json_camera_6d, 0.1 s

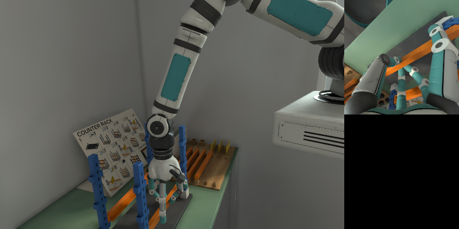R -16 271 700, 7 97 24, -91 -3 41, 10, tips 0 -14 146, 89 -29 145, 7 10 146, -7 10 146, -90 -29 145. Base. Camera 1368, -5 -96 -26
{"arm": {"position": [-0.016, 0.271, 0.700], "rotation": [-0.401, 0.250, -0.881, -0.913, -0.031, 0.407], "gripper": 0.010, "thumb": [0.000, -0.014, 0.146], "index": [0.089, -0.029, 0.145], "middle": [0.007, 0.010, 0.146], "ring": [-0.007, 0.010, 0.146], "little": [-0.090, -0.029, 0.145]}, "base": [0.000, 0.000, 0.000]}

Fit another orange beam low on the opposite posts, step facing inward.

{"arm": {"position": [-0.016, 0.276, 0.701], "rotation": [-0.401, 0.250, -0.881, -0.913, -0.032, 0.407], "gripper": 0.000, "thumb": [0.000, 0.004, 0.135], "index": [0.089, -0.029, 0.145], "middle": [0.005, -0.006, 0.138], "ring": [-0.004, -0.005, 0.137], "little": [-0.089, -0.028, 0.145]}, "base": [0.000, 0.000, 0.000]}
